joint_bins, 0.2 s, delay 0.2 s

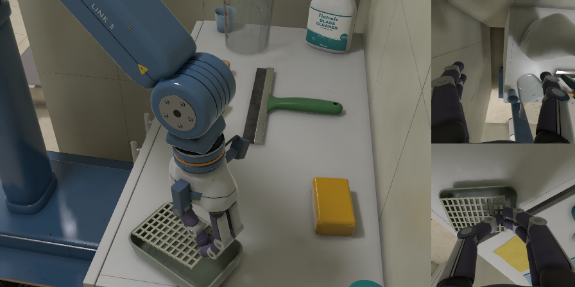R joints 124 44 72 -31 -43 12, 552 -541 73, 5 -3 -100, 88 -47 6, 0, tips 0 -8 145, 12 6 146, -12 6 146. L joints 125 0 67 0 -57 90, 658 225 180, 0 0 -100, 0 -100 0, 126, tips 0 75 145, 12 -74 147, -12 -74 147. Torso joints 745. Camera 637 -953 615, -13 74 -66, 98 18 0

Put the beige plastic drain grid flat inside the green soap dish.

121 127 126 133 133 125 1 128 128 128 128 128 128 128 128 128 129 128 129 128 128 128 255 128 128 128 128 128 128 128 128 128 128
